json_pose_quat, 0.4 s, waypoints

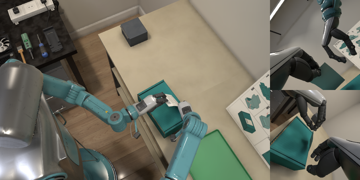R 627 -116 149, 25 0 -97, 23 97 6, 23, tips 15 28 124, 21 65 126, 4 65 125. L 571 -20 174, 83 7 -56, -56 -5 -83, 0, tips 16 -42 123, 21 -51 125, 5 -50 125. Base. Camera 297 -423 1209, 16 44 -89, 89 -44 -6
{"right": {"position": [0.627, -0.116, 0.149], "rotation": [0.126, 0.117, 0.985, 0.017], "gripper": 0.023, "thumb": [0.015, 0.028, 0.124], "index": [0.021, 0.065, 0.126], "middle": [0.004, 0.065, 0.125]}, "left": {"position": [0.571, -0.020, 0.174], "rotation": [0.345, -0.649, 0.598, -0.318], "gripper": 0.000, "thumb": [0.016, -0.042, 0.123], "index": [0.021, -0.051, 0.125], "middle": [0.005, -0.050, 0.125]}, "base": [0.000, 0.000, 0.000]}

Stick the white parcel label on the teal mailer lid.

{"right": {"position": [0.627, -0.115, 0.148], "thumb": [0.015, 0.027, 0.125], "index": [0.021, 0.066, 0.126], "middle": [0.004, 0.066, 0.125]}, "left": {"position": [0.558, -0.020, 0.143], "rotation": [0.345, -0.649, 0.598, -0.319], "thumb": [0.018, -0.076, 0.104], "index": [0.019, -0.027, 0.111], "middle": [0.005, -0.037, 0.117]}}
